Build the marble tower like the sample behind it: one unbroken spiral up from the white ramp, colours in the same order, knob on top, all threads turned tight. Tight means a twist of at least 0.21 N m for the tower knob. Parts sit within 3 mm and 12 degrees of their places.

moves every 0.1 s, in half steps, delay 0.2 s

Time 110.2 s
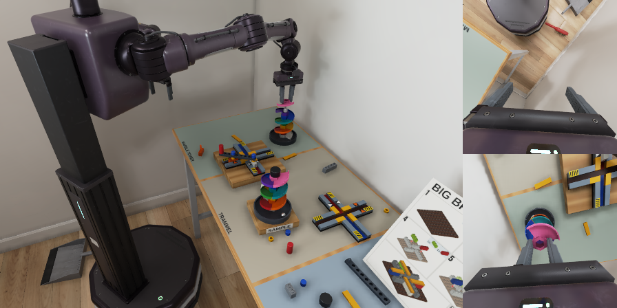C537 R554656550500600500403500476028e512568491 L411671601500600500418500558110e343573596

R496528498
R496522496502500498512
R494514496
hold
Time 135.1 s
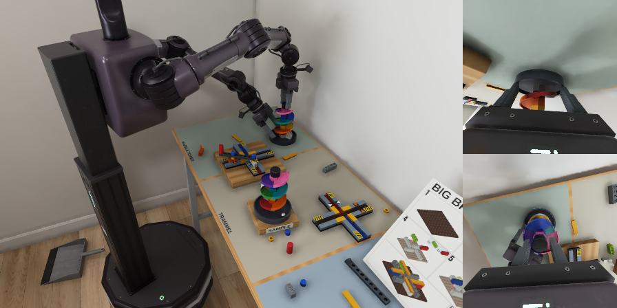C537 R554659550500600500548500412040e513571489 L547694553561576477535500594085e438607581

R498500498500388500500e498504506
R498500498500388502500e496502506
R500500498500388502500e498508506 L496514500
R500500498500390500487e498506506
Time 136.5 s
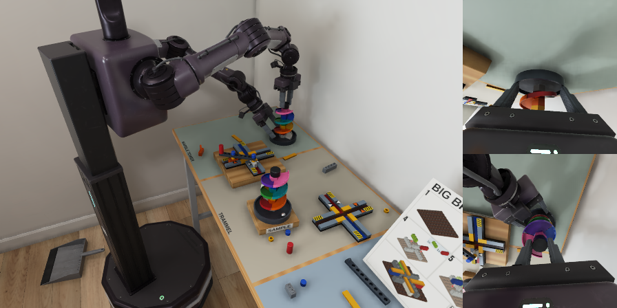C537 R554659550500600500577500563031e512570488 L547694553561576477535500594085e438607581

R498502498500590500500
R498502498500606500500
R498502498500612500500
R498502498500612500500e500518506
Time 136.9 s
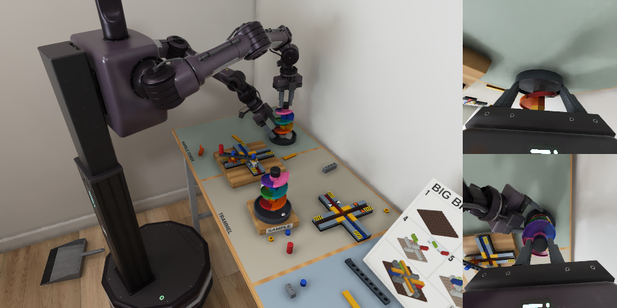C537 R554659550500600499599500515031e513574489 L547694553561576477535500594085e438607581

R498502498500614500500e498508506
R498502498500614500500e498506506
R498502498500614500500e498506506
R498502498500614500500e495504510
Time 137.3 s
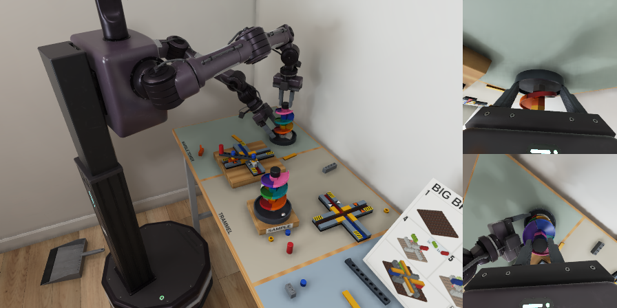C537 R554659550500600500576500435031e514576488 L547694553561576477535500594085e438607581

R496502498500614500500
R496502498498612500500e495506508
R496502498498614500500e493502510
R496502498500614500500e495504510
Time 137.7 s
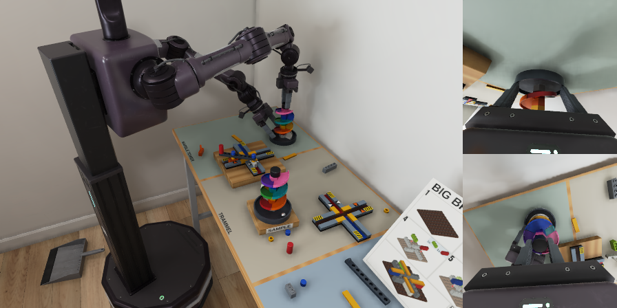C537 R554659550500600500500500400031e514576488 L547694553561576477535500594085e438607581

R496502498500612500500e495506512
R496502500500612500500e495508512
R496502500500614500500e495508512
R498502500500614500500e495506510
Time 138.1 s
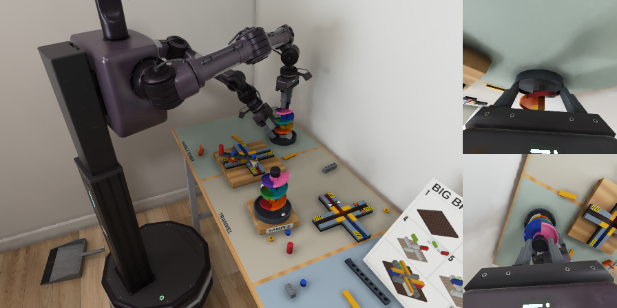C537 R554659550500600500424500435031e514576488 L547694553561576477535500594085e438607581

R498502500500612500500e495504508
R498502500500612500500e495506508
R498502500500614500500e495508510 L496516500
R498502500500614500500e495506510
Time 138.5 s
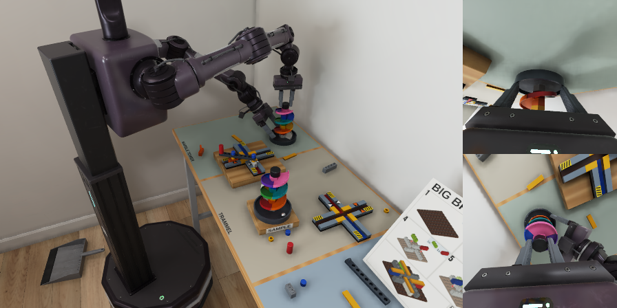C537 R554659550500600500401500515031e514576488 L547694553561576477535500594085e438607581

R498502500500612500500e495506510
R498502500500610500510
R498502500500596500508
R498502498500576500500
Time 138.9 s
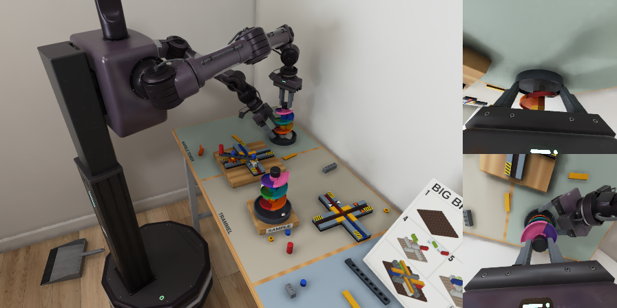C537 R554659550500600500447500585031e514577489 L547694553561576477535500594085e438607581

R498502498500544500500
L496514500
hold
hold
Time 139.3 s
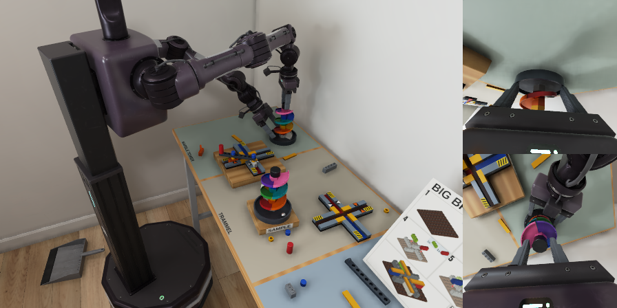C537 R554660550500600500491500600039e515579488 L547694553561576477535500594085e438607581

hold
hold
R498500498500470500500e493492508
R498500498500436500500
R498498498500410500500
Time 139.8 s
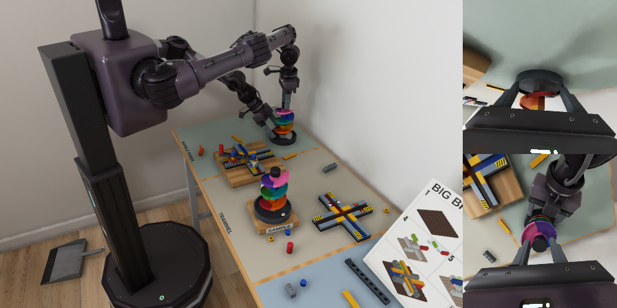C537 R554660550500600500482500598039e515578488 L547694553561576477535500594085e438607581

R498498500500394500500
R498500500500388500500
R498500498500388500500e489480507
R498500496500388500500
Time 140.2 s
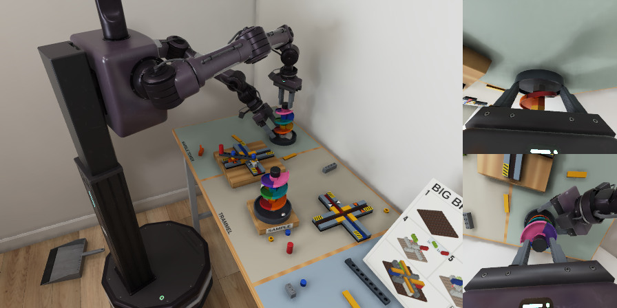C537 R554660550500600500419500559039e514574489 L547694553561576477535500594085e438607581

R498500498500388500500e496496506
R500500500500388500500e497508508
R500500498500388500500
R498498498500388502500e496502506
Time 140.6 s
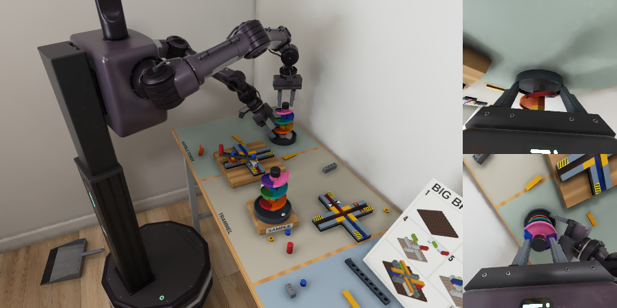C537 R554660550500600500403500477039e513572488 L547694553561576477535500594085e438607581

R498498498500388500500e497508508
R498502498500388500500e497510510
R500500498500386500500e497508508
R498500498500386500500e497506508
